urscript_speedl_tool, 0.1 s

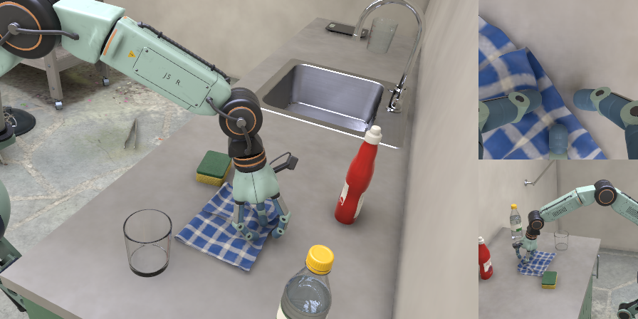R 108 541 552, 30 95 -12, 1 -13 -99, 33, tips 0 -26 146, 21 12 147, -20 12 145. Camera 1469, 6 56 82, 99 -11 0

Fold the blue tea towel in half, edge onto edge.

speedl(in_tool([0.001, -0.001, 0.000, 0.00, 0.00, 0.00]), a=5)
rq_move(176)
set_thumb([0.000, 0.000, 0.000])
set_index([0.000, 0.000, 0.000])
set_middle([0.000, 0.000, 0.000])
